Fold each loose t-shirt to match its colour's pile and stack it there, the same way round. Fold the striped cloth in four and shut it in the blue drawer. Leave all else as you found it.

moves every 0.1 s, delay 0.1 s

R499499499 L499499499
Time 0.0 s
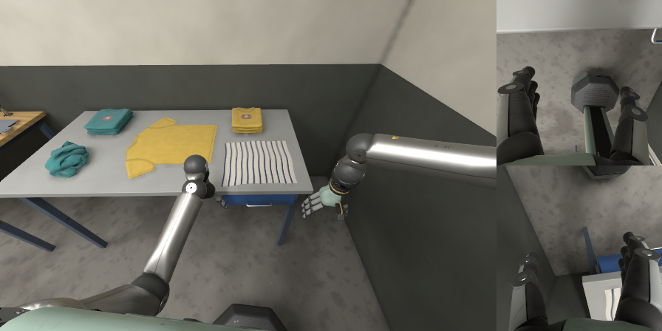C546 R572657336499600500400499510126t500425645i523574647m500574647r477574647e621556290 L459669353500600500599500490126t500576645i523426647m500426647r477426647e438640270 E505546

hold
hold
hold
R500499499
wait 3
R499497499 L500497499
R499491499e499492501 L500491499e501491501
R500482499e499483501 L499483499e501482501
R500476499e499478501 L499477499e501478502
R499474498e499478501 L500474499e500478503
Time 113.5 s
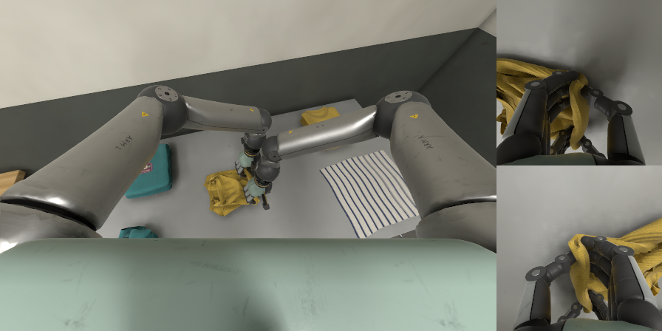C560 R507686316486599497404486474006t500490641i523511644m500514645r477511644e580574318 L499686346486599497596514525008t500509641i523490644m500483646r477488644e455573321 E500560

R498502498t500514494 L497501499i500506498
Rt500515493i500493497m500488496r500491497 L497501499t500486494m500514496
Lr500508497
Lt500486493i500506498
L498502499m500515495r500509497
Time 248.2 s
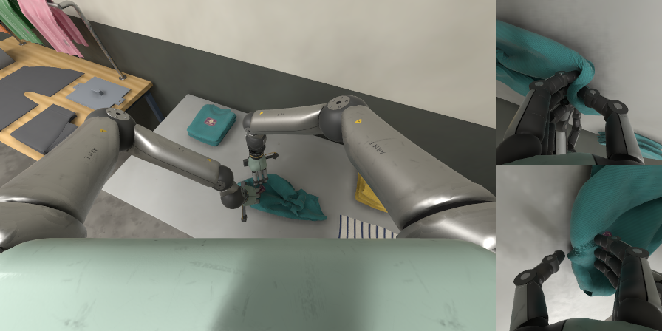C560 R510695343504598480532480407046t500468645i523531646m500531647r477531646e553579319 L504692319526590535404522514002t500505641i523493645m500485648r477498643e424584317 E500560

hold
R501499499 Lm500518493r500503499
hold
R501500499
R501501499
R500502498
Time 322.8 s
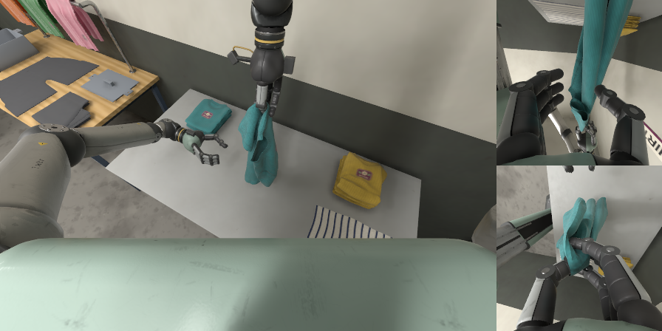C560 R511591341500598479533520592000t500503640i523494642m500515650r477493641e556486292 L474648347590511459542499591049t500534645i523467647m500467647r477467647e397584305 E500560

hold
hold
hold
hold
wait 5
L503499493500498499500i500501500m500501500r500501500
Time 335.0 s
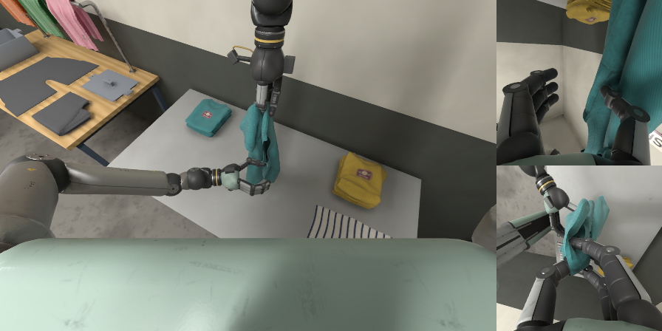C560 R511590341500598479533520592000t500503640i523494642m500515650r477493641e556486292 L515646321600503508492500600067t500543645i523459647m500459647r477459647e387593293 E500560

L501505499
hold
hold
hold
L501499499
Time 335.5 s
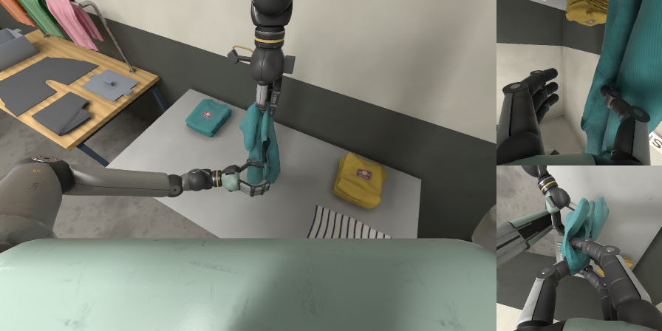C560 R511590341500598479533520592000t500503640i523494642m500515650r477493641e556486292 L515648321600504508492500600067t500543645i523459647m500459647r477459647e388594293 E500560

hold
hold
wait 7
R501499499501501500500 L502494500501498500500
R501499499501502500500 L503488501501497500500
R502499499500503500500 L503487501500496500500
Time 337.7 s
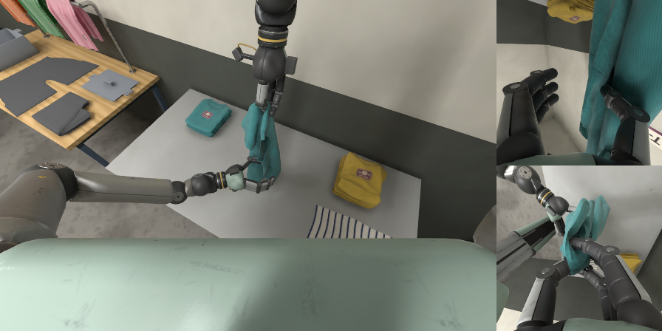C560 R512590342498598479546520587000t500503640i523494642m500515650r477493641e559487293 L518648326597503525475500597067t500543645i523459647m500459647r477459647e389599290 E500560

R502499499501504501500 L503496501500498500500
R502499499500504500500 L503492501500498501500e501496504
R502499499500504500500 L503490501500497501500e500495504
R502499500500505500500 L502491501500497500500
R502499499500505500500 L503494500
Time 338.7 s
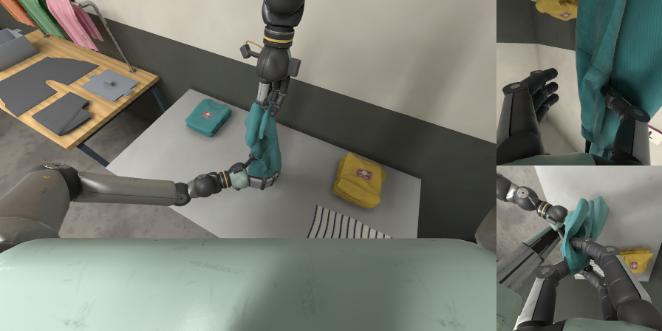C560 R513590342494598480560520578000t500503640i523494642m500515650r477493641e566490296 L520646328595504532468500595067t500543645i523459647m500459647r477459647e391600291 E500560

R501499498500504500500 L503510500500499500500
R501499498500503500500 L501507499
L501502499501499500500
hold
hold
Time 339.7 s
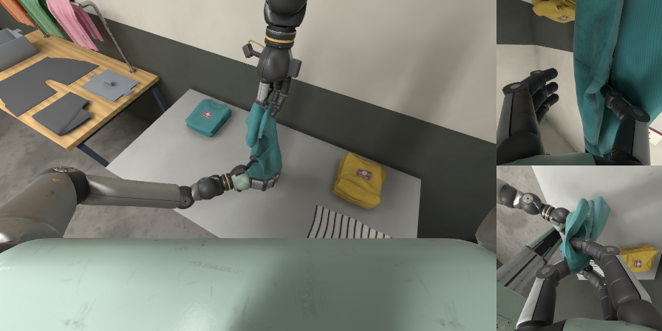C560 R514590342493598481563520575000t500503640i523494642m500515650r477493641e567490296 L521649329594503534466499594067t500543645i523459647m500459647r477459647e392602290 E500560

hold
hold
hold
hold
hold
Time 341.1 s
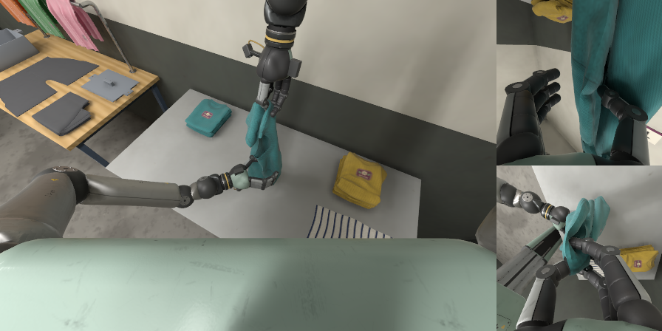C560 R514590342493598481563520575000t500503640i523494642m500515650r477493641e567490296 L520649330594503534466499594057t500538645i523463647m500462647r477462647e392602290 E500560

L500499501t500495500i500505500m500505500r500505500
L500499501t500494500i500505500m500506500r500505500
L499499502t500495500i500506500m500505500r500505500
L499499502t500494500i500507500m500506500r500507500
L500499501t500495500i500506500m500505500
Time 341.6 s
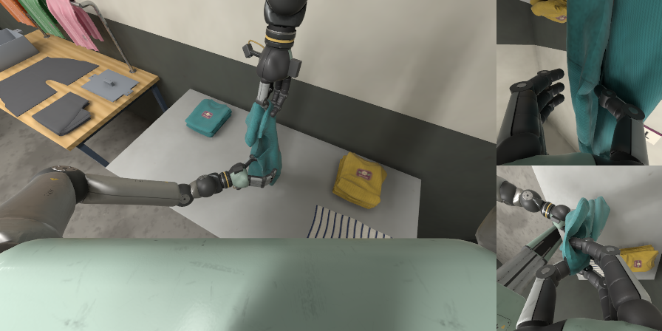C560 R514590342493598481563520575000t500503640i523494642m500515650r477493641e567490296 L520649331594503534466499594044t500532645i523470647m500470647r477470647e392601290 E500560

L500499501t500494500i500506500m500506500r500506500
L499499502t500495500i500506500m500505500r500506500
L499500502t500494500i500506500m500506500r500507500
L499500501t500495500i500506500m500505500r500506500
L500499501t500494500i500506500m500506500r500506500
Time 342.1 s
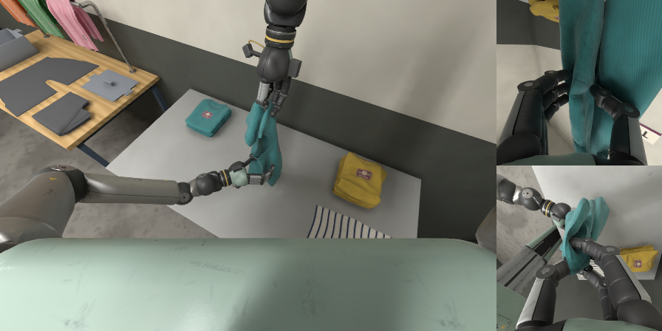C560 R514590342493598481563520575000t500503640i523494642m500515650r477493641e567490296 L519649332594503534466499594028t500524645i523480647m500478647r477479647e392601291 E500560

L500499502t500495500i500506500m500505500r500506500
L500499502t500495500i500506500m500505500r500506500
L499499501t500495500i500506500m500505500r500506500
L499499501t500495500i500506500m500505500r500506500
Lt500495500i500506500m500505500r500506500
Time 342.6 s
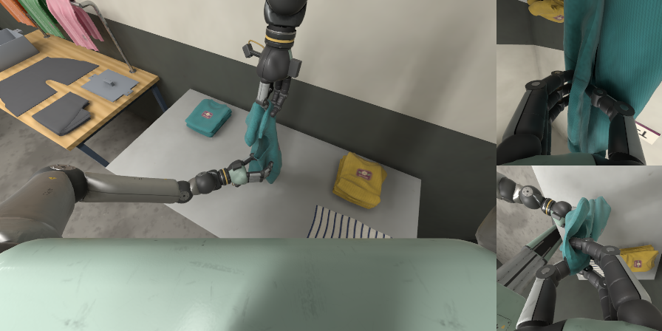C560 R514590342493598481563520575000t500503640i523494642m500515650r477493641e567490296 L518649334594503534466499594013t500517645i523488647m500486647r477488647e392601291 E500560

Lt500495500i500506500m500506500r500506500
Lt500495500i500507500m500506500r500506500
Lt500495500i500507499m500506499r500506499
Lt500495500m500506499r500506499
Lt500495500m500506500
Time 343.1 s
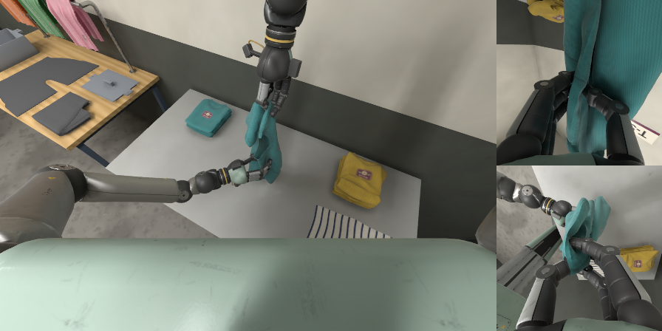C560 R514590342493598481563520575000t500503640i523494642m500515650r477493641e567490296 L518649334594503534466499594001t500511645i523498647m500492647r477497647e392601291 E500560

Lt500494500i500502500
Lt500496498m500504498
Lt500486493i500506497m500510495r500506497
Lt500477488i500511495m500515493r500511495
Lt500474485i500512494m500518492r500512494
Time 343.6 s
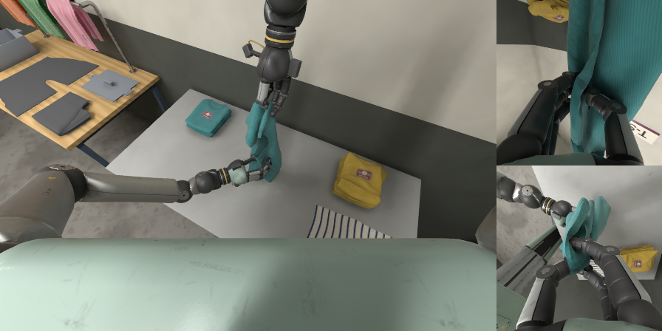C560 R514590342493598481563520575000t500503640i523494642m500515650r477493641e567490296 L518649334594503534466499594000t500508645i523504645m500491648r477504644e392601291 E500560

hold
Li500504497
Lr500503498
hold
hold
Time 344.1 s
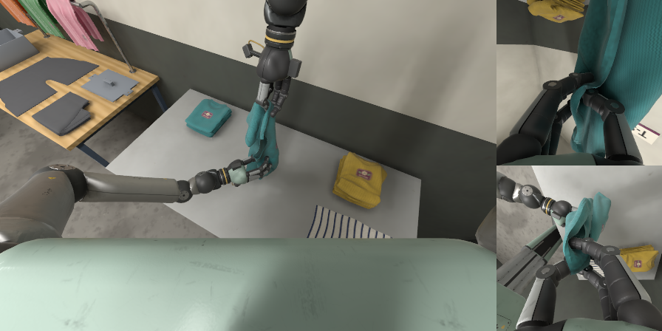C560 R514590342493598481563520575000t500503640i523494642m500515650r477493641e567490296 L518649334594503534466499594000t500505644i523512640m500489649r477509642e392601291 E500560

Li500500501
hold
hold
hold
hold
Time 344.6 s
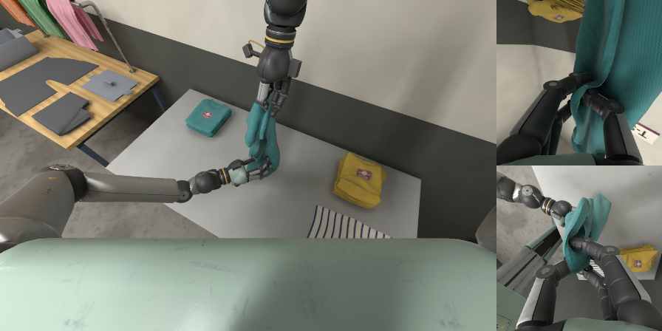C560 R514590342493598481563520575000t500503640i523494642m500515650r477493641e567490296 L518649334594503534466499594000t500505644i523511641m500489649r477509642e392601291 E500560

hold
hold
hold
hold
hold
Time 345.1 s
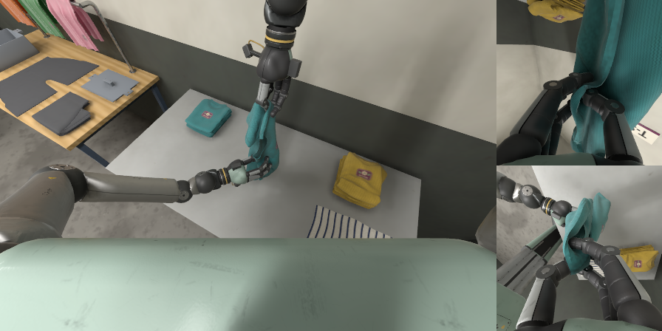C560 R514590342493598481563520575000t500503640i523494642m500515650r477493641e567490296 L518649334594503534466499594000t500505644i523511641m500489649r477509642e392601291 E500560

hold
hold
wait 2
R501499501500504501500 L496499500500499502500
R501500503500507502500e509509508 L491498501500499505500
R501500504500509502500 L489498502500498506500
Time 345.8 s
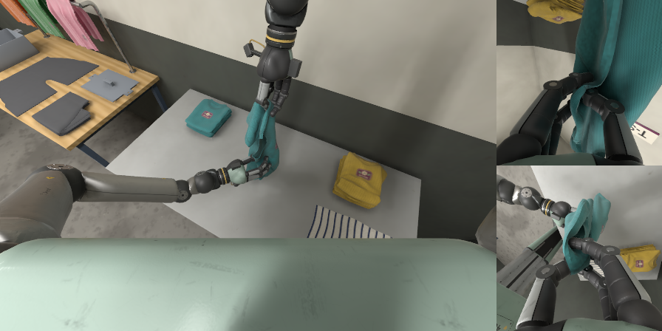C560 R514591343490598481566521572000t500503640i523494642m500515650r477493641e570492297 L516649335594507535466498594000t500504644i523511641m500489649r477509642e390599291 E500560

R501499505500510502500e513511508 L489498502500498506500
R501499505500510503500e513511508 L487498503500498507500
R502500505499511503500e512509506 L486496503500498507500
R501500505499512503500 L486495503500497507500
R501499506500512503500 L485496502500497508500
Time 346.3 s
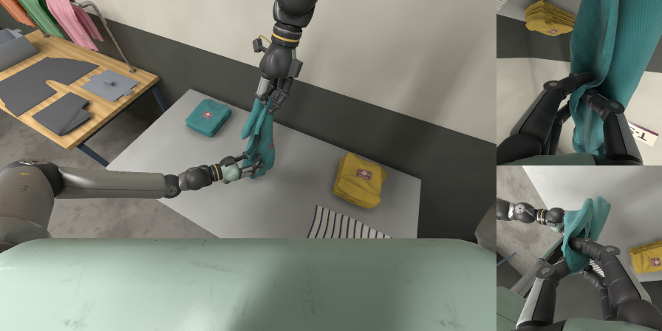C560 R513591347482597483578525557000t500503640i523494642m500515650r477493641e577496300 L509648337590518539462494592000t500504644i523511641m500489649r477510641e383592289 E500560

R501499507500513504500 L484495502500497508500r500502499
R501500507500514504500 L484494503500497508500
R502500507500514504500 L484494504500497509500
R501500507499514504500 L483493504500497509500e489480499
R501500508499515504500 L482492503500497510500
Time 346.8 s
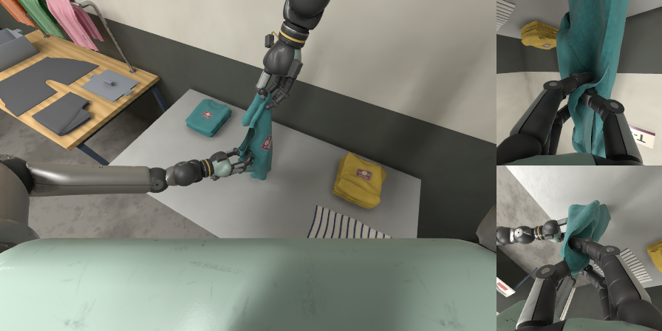C560 R513591352471595488588531535000t500503640i523494642m500515650r477493641e585501301 L499645339584532544458487590000t500503644i523511641m500488649r477510641e376583287 E500560

R501500508500516505500 L481492503500497510500
R501499508500516505500 L481491503500497510500
R501500508499516504500 L480489502500496510500t500481488
R501500508499516504500 L480487502500496510500
R501500509500517505500 L480486503500496511500
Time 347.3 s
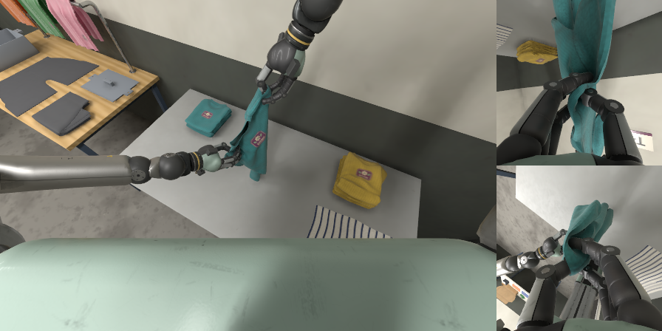C560 R513591357461592497592539506000t500503640i523494642m500515650r477493641e594507302 L488640341573547550455478587000t500503643i523511641m500488649r477510641e370573283 E500560

R500500509500517505500 L480484504500496511500
R501500509499517505500 L482484504499497511500
R501500508499517505500 L483484505499497511500
R501500508500517505500 L484483505500496511500
R501500509500517505500 L485481505500496511500e501478506
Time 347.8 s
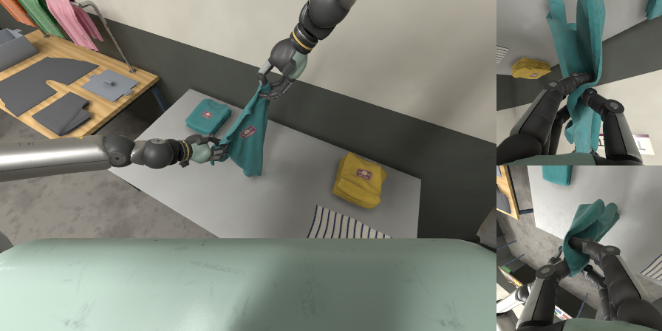C560 R513592363454588510585547477000t500503640i523494642m500515650r477493641e601513302 L477632345558561554455469584000t500503643i523511641m500488650r477510641e366563280 E500560

R501500509499518504500 L485480505500496511500e504477508
R500500509499517504500 L486479505500496511500i500501499e504479509
R500500508500517505500 L487479505499496511500
R500500508500517505500t500512493 L488478505499496511500
R501500508500516505500 L489478505500497511500
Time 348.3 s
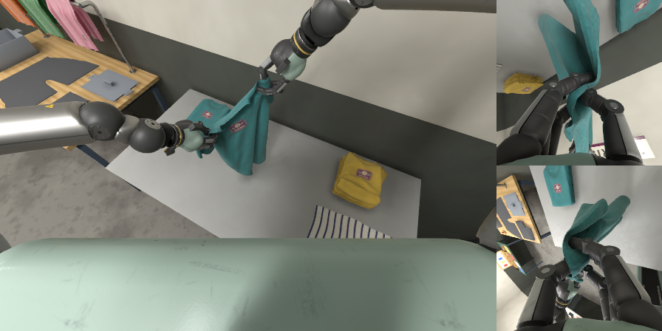C560 R513592369452584524568553450000t500503640i523494642m500515650r477493641e604517302 L469622348541571558456460580000t500502643i523512641m500488650r477510641e368551285 E500560

R501500508500515504500 L491478505500497511500
R500500508500514504500e496501503 L492479505500496510500
R499499508500511503500e496500503 L493480505499496510500
R500499507500508502500 L494480505499497510500
R500500507500507502500 L496480506500497509500
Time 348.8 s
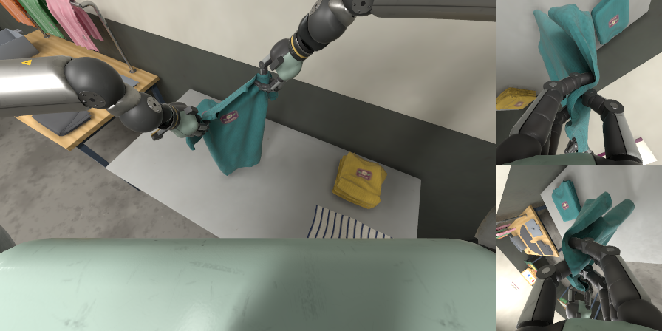C560 R512593375454581535552557436000t500503640i523494642m500516650r477493641e604519302 L463611352523577560459452578000t500502643i523512641m500488650r477510641e376539293 E500560

R500500507500507502500 L497481506500496509500
R501500506500507502500 L497482506500496509500
R501500506499506502500 L498482506500497508500e520478512
R500499506500505501500 L499483505500498507500e520474508
R499499505500505501500 L499483505500498507500e522471506
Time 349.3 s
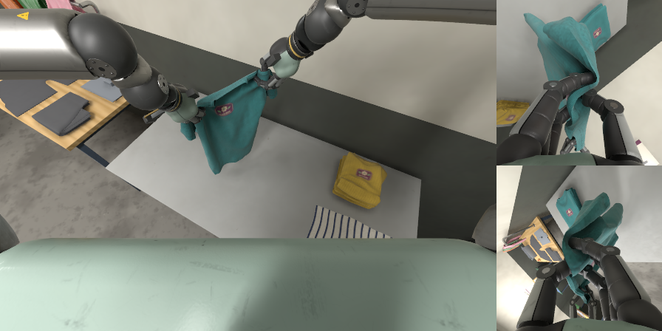C560 R512593379456580540542558430000t500503640i523494642m500516650r477493641e603520304 L461601356508579561463446575000t500502643i523512641m500488650r477510641e386526299 E500560

R499499504500505501500 L499484505500497507500e522471505
R500499504500505501500 L499485505500497507500e522473503
R500499505500505501500 L500486504500498506500e521477502
R500500504500504501500 L501488503500499505500e517482501
R500499501500502501500 L500492502500499503500e511490501
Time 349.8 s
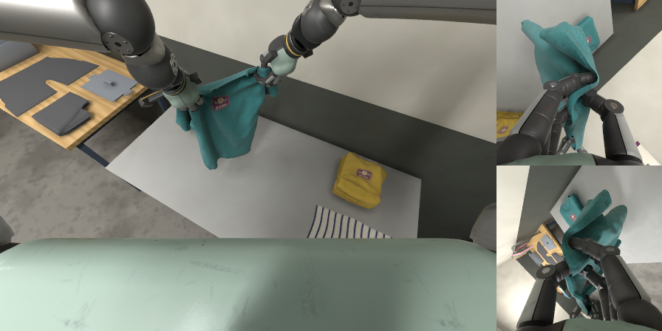C560 R512593382458580543534558426000t500503640i523494642m500516650r477493641e601520305 L460594359496579561466442574000t500502643i523512641m500488650r477510641e396512300 E500560

hold
hold
hold
hold
hold
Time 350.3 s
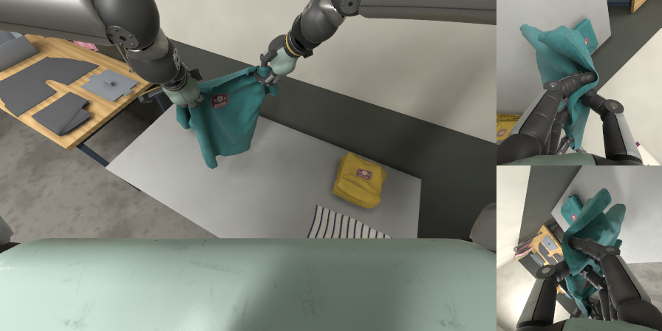C560 R512593382458579543533558426000t500503640i523494642m500516650r477493641e601521305 L460593359495579561466441574000t500502643i523512641m500487650r477510641e398511300 E500560

L500499498
hold
hold
L500499498
hold
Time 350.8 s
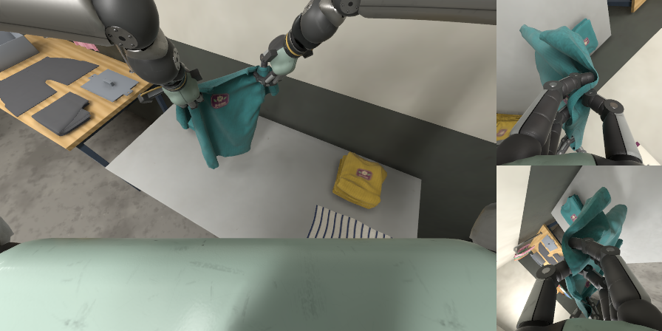C560 R512593382458579543533558426000t500503640i523494642m500516650r477493641e601521305 L460593359495579561466441574000t500502643i523512641m500487650r477510641e397511299 E500560

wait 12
R501499499 L499499498500500501500
R502499499501501499500 L498499498500499501500e506494500
R502499500501502498500 L498499497499499501500e508490498
R502499500501501498500 L499498497499499502500e508491499
R503499499501501498500 L498498497500499502500e509492500
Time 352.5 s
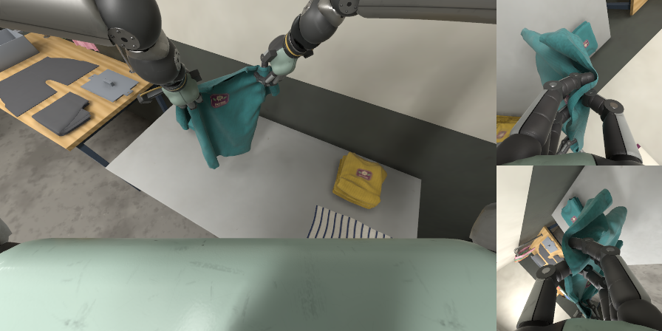C560 R513593383460580545534558426000t500503640i523494642m500516650r477493641e601520305 L459593359492580560467442574000t500502643i523512641m500487650r477510641e400507299 E500560

R503499499501502498500 L498498498500498502500e508492500
R502499499501502498500 L498499497e508492499
R502499500501501498500 L498499497499499502500e508492498
R502499500501501498500 L497499498499499502500e508495500
R503499500 L498499498499498501500
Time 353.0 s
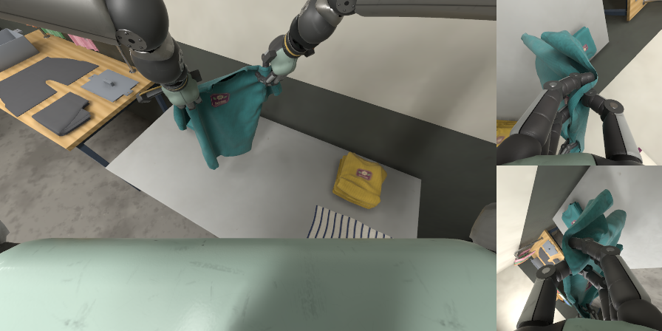C560 R514593383464580547534558426000t500503640i523494642m500516650r477492640e599519305 L458593358488580559467441574000t500502643i523512641m500487650r477509642e404503298 E500560

R503499500501502499500 L498499497499498501500
R503500500501502498500 L497499497500499502500
R502499499501501498500 L497499497500499502500
R500499498500500500500 L501499498500500500500
R499499498 L502499499
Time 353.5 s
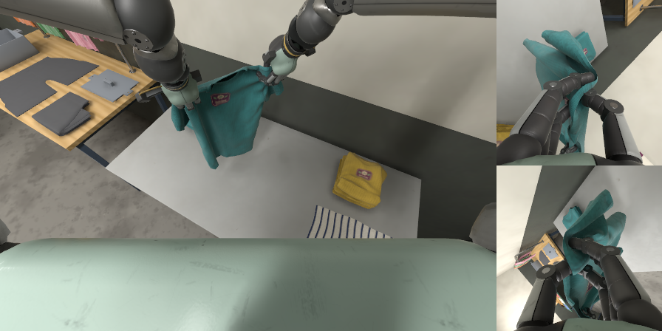C560 R514593383466581548534558426000t500503640i523494642m500516650r477492640e599518305 L458593358486580558467441574000t500502643i523512641m500487650r477509642e406502298 E500560

hold
hold
hold
L499499498
hold
hold
